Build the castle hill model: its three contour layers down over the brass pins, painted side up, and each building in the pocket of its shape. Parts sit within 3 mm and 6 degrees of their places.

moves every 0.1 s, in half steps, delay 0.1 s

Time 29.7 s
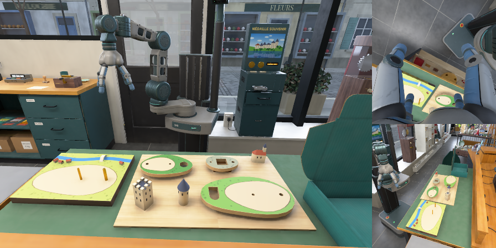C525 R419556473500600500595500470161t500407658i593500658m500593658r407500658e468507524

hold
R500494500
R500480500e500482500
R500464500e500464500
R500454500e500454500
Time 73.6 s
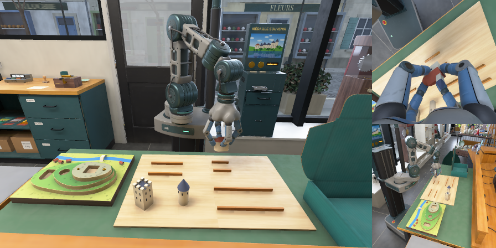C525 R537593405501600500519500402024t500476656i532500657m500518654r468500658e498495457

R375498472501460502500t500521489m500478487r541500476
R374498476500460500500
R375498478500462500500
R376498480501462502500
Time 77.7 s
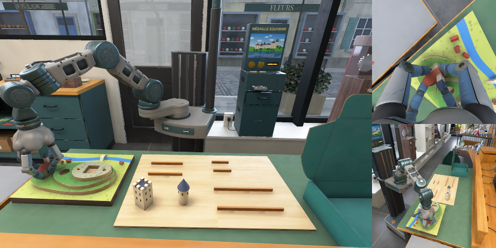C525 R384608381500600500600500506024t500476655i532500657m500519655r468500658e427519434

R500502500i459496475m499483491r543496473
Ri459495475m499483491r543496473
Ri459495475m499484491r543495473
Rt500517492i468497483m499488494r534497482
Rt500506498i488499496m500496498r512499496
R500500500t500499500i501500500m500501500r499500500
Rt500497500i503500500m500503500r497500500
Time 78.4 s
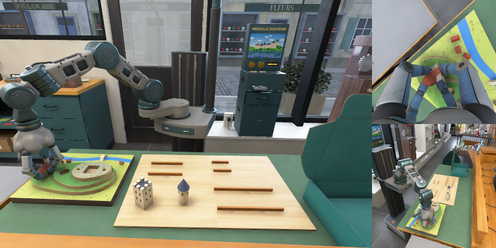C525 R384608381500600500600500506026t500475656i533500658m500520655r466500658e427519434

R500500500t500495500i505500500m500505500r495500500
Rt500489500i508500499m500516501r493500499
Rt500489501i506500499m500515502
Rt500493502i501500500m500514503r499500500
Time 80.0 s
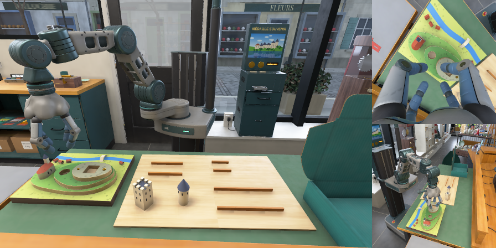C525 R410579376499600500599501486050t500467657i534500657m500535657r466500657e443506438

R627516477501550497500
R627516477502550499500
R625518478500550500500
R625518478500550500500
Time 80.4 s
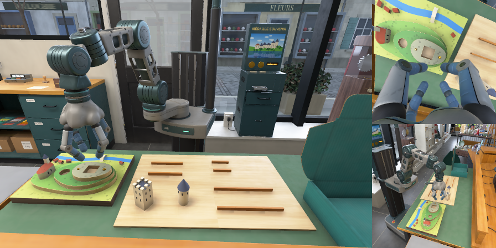C525 R437583371499600500587501451049t500466658i534500658m500534657r466500657e457501438

R625516478499550498500
R627516477499550498500
R627516477499550498500
R625518478502550499500
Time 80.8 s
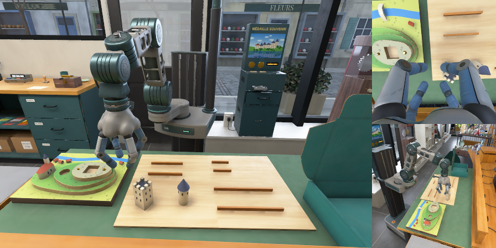C525 R463586366500600500563500423049t500466658i534500658m500534657r466500657e470500435

R625518478502548499500
R623516479500546500500
R615514479497534499500
R601514482499522498500
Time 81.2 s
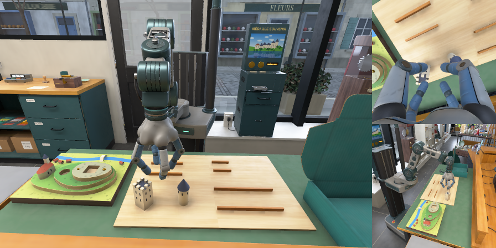C525 R493591361499600500532500405049t500466658i534500658m500534657r466500657e486501428

R573510486499510498500
R548506493
R524502496
hold
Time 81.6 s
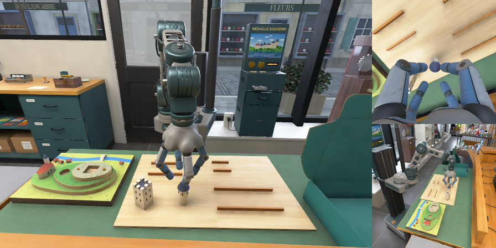C525 R504592359500600500527500404049t500466658i534500658m500534657r466500657e492502426

hold
hold
hold
hold
R498524501
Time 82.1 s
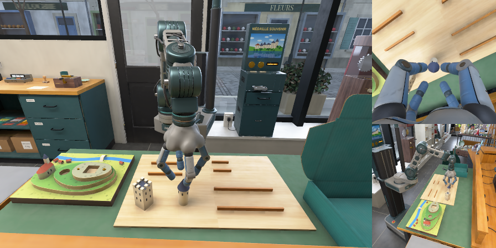C525 R505592359500600500527500404049t500466658i534500658m500534657r466500657e492503426

R498548501
R500564500
R500566500t500507500i494500500m500495500r506500500
R499552503t500513500i488500500m500489500r512500500
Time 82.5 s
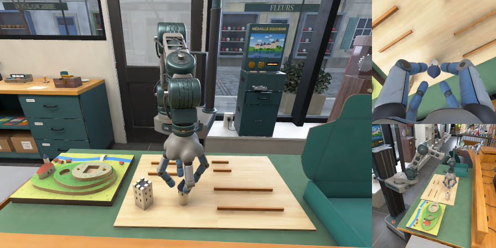C525 R505602359500600500527500404049t500466658i534500658m500534657r466500657e493505421

R499532503t500513500i488500500m500489500r512500500
R499514503t500506500i489500500m500488500r511500500
R500504500t500502500i494500500m500498500r505500500
Rt500507497i492500496m500492496r508500496
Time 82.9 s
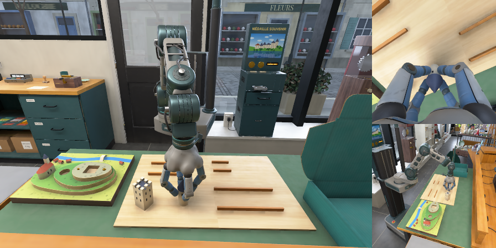C525 R504609359500600500527500404029t500478658i524500658m500525658r476500658e493506420

Rt500516492i479500488m500479488r521500488
Rt500522487i469500480m500469481r531500480
Rt500520489i471500482m500471483r529500483
R500498500t500522487i468500479m500468480r532500479
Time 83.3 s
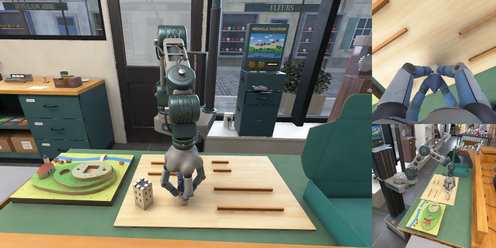C525 R504609359500600500527500404026t500479657i522500657m500524657r478500657e493506420

R500486500t500523486i465500477m500465478r534500477
R500472500t500524486m500464477r535500477
R500462500i465500476
R500462500
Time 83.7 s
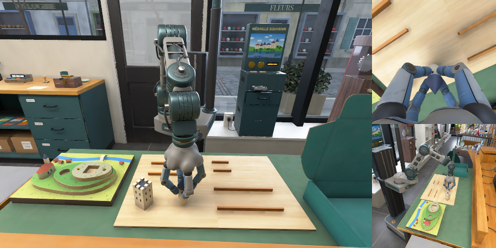C525 R504605359500600500527500404025t500480657i522500657m500523657r478500657e493505422

R500476500r535500476
hold
R499498498
hold
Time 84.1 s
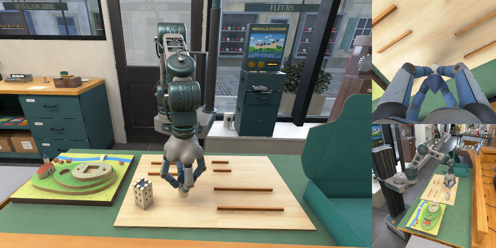C525 R504601359500600500527500404025t500480657i522500657m500523657r478500657e493504423

R498494501
R496472501
R489444504e485490520
R459428509e468484531
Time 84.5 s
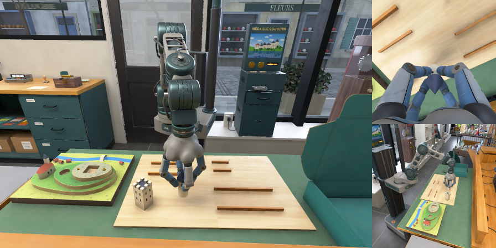C525 R504597359500600500527500404025t500480657i522500657m500523657r478500657e491503425

R423426515
R393448520502502499500
R377474523
R371494525500502500500
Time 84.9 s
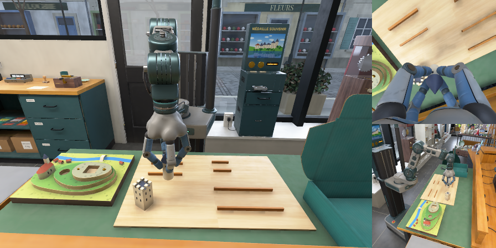C525 R487584363500600500527500404025t500480657i522500657m500523657r478500657e481500433

R370500526
R370500526501502502500
R371502525501504502500
R371504525
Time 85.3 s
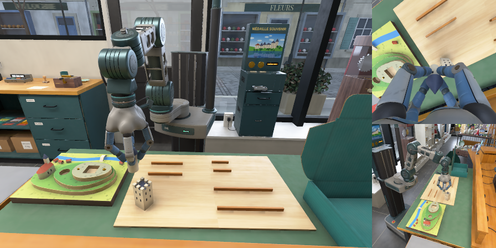C525 R459584368500600500525500403025t500480657i522500657m500523657r478500657e469499437

R371502525500502500500
R371500525500502500500
R371502525500504500500
R371504525
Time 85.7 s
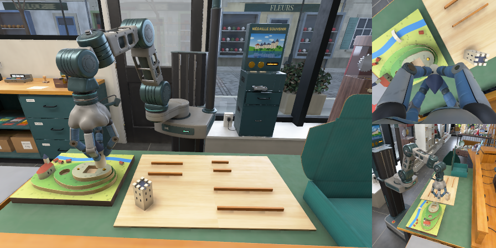C525 R431584373501600500524500403025t500480657i522500657m500523657r478500657e456501438

R373510525501502502500
R384526523
R401542520
R439548512
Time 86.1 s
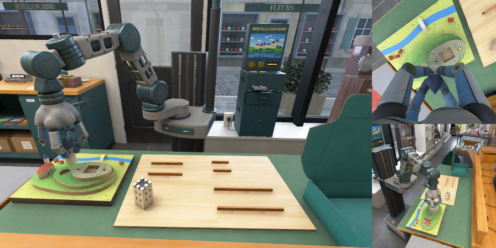C525 R406588379501600501523500403025t500480657i522500657m500523657r478500657e443506436

R474542504
R498524501
Rt500523487i464500476m500464476
hold
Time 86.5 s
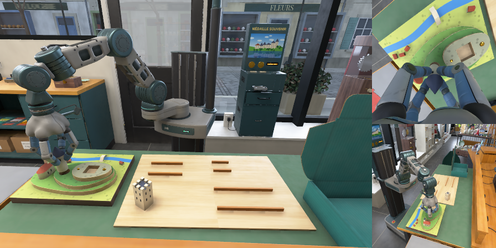C525 R400595380500600501523500403025t500480657i522500657m500523657r478500657e440508435

hold
hold
hold
R502504499
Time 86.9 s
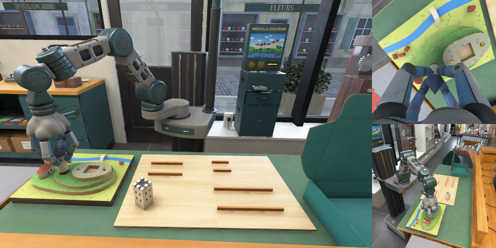C525 R400595380500600500522500403025t500480657i522500657m500523657r478500657e441508435

R504510501
R504514501
R502514499
R500516500
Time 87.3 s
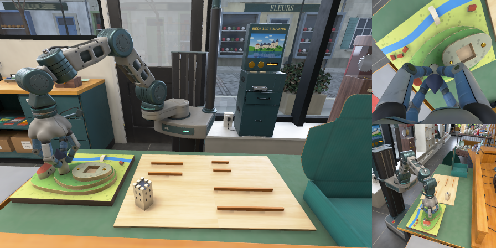C525 R401597380500600500522500403025t500480657i522500657m500523657r478500657e441508435

R500518500
R500516500
R500512500
hold
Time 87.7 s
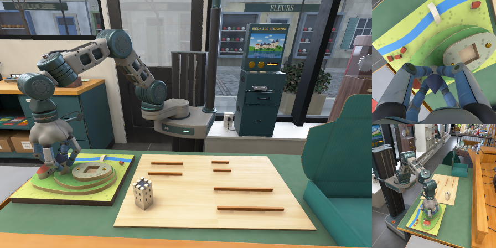C525 R401601380500600500522500403025t500480657i522500657m500523657r478500657e440509434

hold
Rt500517491i472500483m500472483r528500483
R500500500t500506497i490500495m500490495r510500495
Rt500499500i501500500m500501500r499500500
Rt500497500i503500500m500503500r497500500
Rt500495500i505500500m500505500r495500500
R500500500t500489500i510500500m500510500r490500500
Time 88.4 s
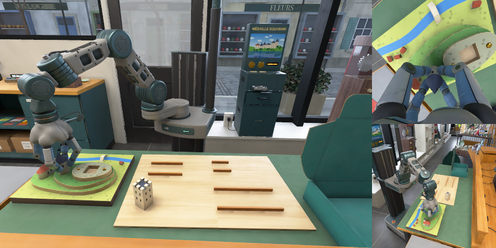C525 R401601380500600500522500403029t500477657i524500658m500525657r476500657e440509434

Rt500490500
Rt500494500i506500500m500504500r494500500
R500494500t500495500i505500500m500503500r495500500
R500472500r497500500
